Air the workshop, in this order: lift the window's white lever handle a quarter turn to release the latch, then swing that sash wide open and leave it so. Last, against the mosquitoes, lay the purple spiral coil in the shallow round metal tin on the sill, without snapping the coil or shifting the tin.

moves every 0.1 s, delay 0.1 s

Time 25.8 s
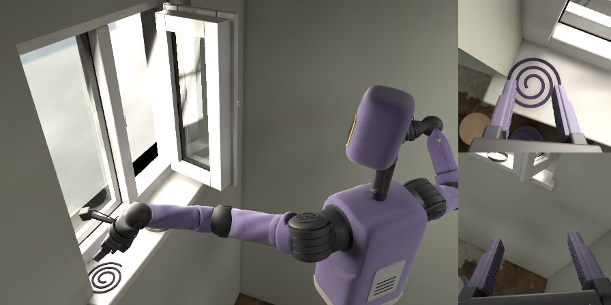C531 R613648516405530512501464593068e666670468 L414684426435575509515501599037e497665434

L495524500501501501500
L498514499501500501500
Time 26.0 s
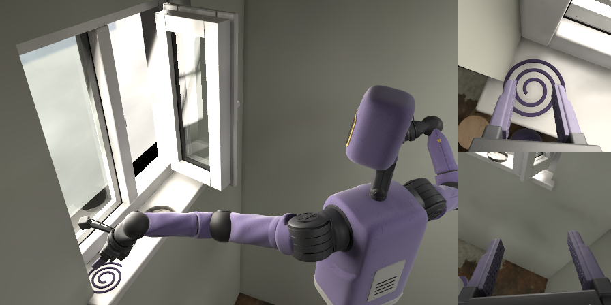C531 R613648516405530512501464593068e666670468 L412691426434575510516501599037e497667432

L500505499
hold
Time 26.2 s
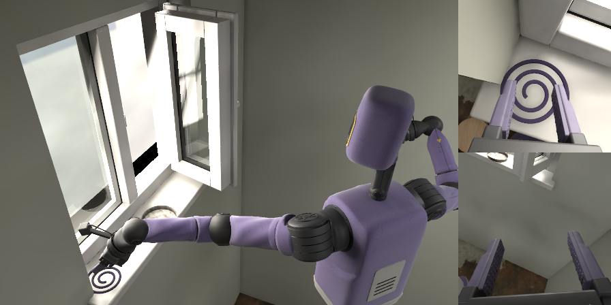C531 R613648516405530512501464593068e666670468 L411694426434574510516500599037e497667432

hold
hold
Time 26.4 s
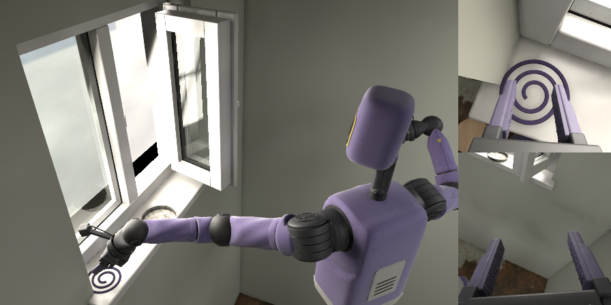C531 R613648516405530512501464593068e665670468 L411694426434574510516500599037e497667432

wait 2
L502499500
L503499500
hold
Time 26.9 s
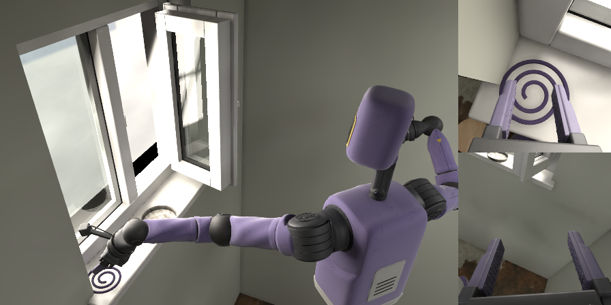C531 R613648516405530512501464593068e665670468 L412694427434574510516500599037e497668432

hold
L502506500500500500462
